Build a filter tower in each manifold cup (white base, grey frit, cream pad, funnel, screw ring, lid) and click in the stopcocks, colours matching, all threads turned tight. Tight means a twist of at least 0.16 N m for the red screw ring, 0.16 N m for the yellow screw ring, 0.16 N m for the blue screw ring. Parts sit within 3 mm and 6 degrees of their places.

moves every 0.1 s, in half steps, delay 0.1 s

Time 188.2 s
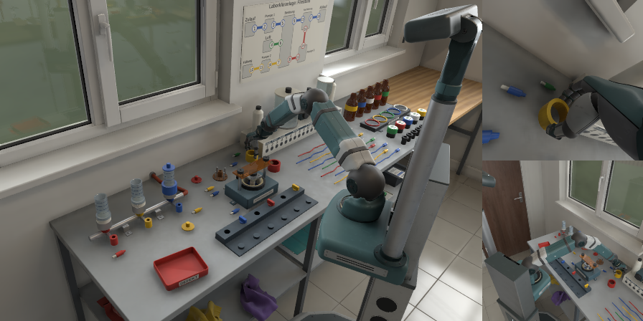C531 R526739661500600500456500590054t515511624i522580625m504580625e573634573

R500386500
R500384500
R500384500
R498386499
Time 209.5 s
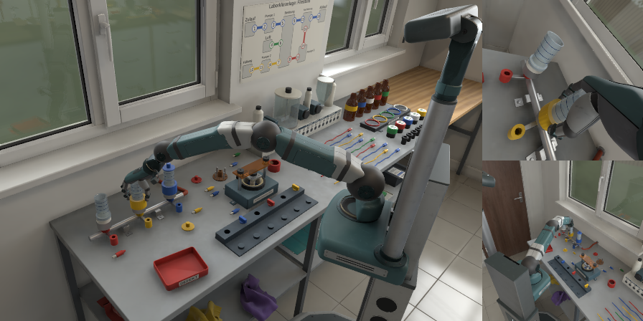C531 R417724543500600501402500521052t513513624i522579626m504580625e527643521

R504500506482528505500
R504500506481528507500t507523497i498487498m500492499
R506500507481528509500
R506500507481528509500
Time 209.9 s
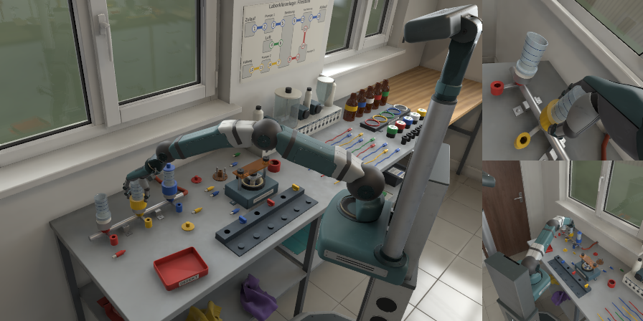C531 R417724543495599488408500539052t512513624i522579626m504580625e528641522

R506500507482526509500
R505502509482526509500t509522497
R505502509488518508500t511522497
hold
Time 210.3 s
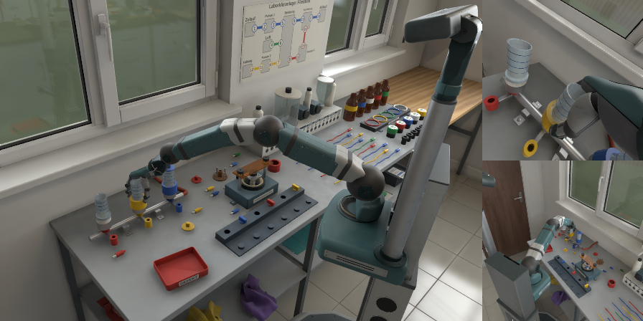C531 R417724543485596478417500555052t510514624i522579626m504581625e529639523

Rt513522496m500490498
hold
Rt507516498i498490498m500492499
R504500506t502505500i499496500m500497500
R504498506t499499500i500501500m500501500
Rt500497500i500503500m500503500
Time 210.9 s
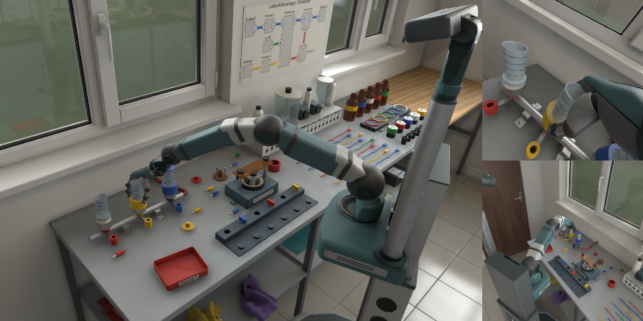C531 R417724543483596476418500557054t513513624i523580626m504582626e529638522

Rt500495500i500505500m500505500
Rt502493500i499507500m500506500
Rt502495500m500503500
Rt502498500i499502500
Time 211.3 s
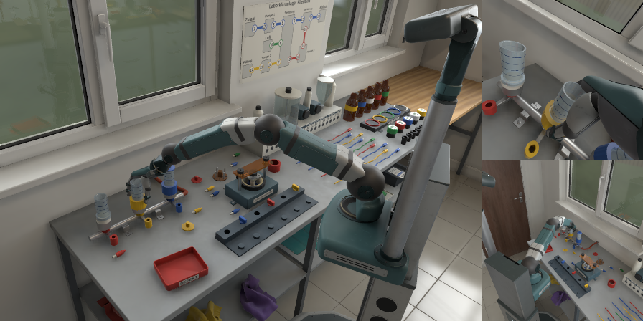C531 R417724544483596476419500558066t514507624i522587626m504588626e530638523

Rm500499500
R499490502
R499472502
R500444500
R502418501
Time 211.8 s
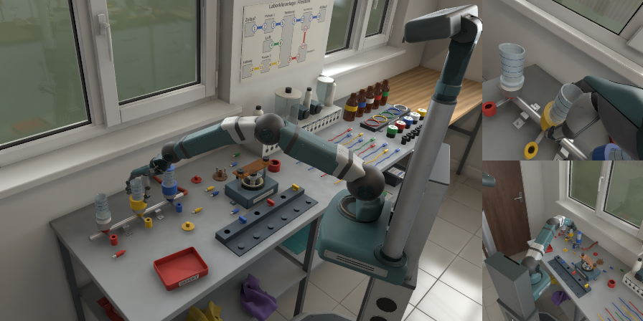C531 R417721544483596476419500558067t515506624i522588626m504588626e530637523

R504406500
R510410498
R522428495501498498500
R541452492503496497500
